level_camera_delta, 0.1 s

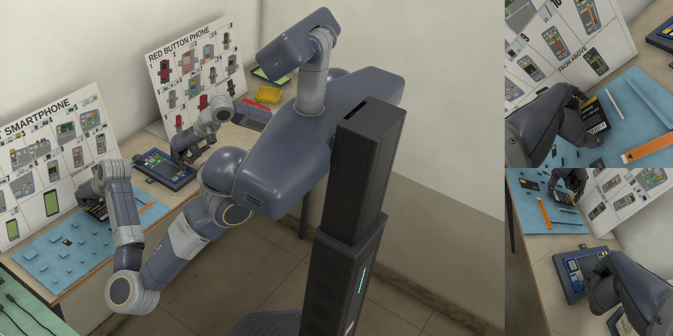R -171 1050 1250, 0 100 0, -100 0 -3, 0, tips 21 44 80, 17 47 124, 6 44 74, -10 40 66, -22 39 60. L -385 1055 1063, 0 100 0, 79 0 -61, 48, tips 15 -3 124, 15 -90 126, 6 -44 71, -10 -40 63, -21 -39 57. Base. Camera 1078, 2 64 77, 100 -4 0

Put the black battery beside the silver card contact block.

R501501500500500500500t500500500i499503501m500500500r500500500l500500500 L500493500500500500485t501490499i500510501m500500497r500500498l501499497 B500500500
